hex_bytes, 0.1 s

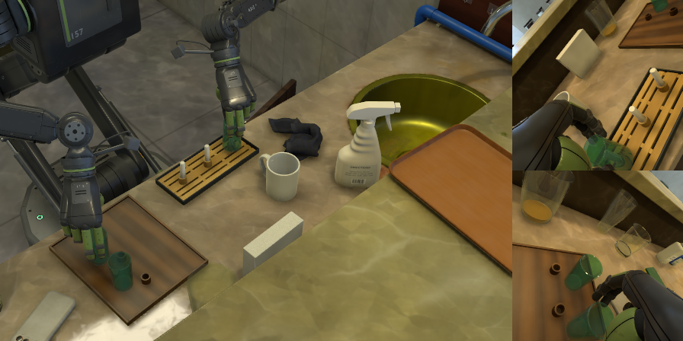R -285 1082 871, 0 100 0, 14 0 -99, 61, tips 15 8 125, 24 84 125, 6 84 125, -10 40 66, -21 39 59. L -30 1067 1194, 4 100 0, -32 2 95, 32, tips 15 -22 124, 25 -69 126, 6 -70 126, -10 -43 56, -22 -42 51. Base. Camera 1153, 2 71 70, 100 -2 0

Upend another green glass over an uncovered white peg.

7FA80180C8008008007168008138008008008008008008008008008008008008007FE806842800800800D11800800800800800800800800800800800800800800800800800800
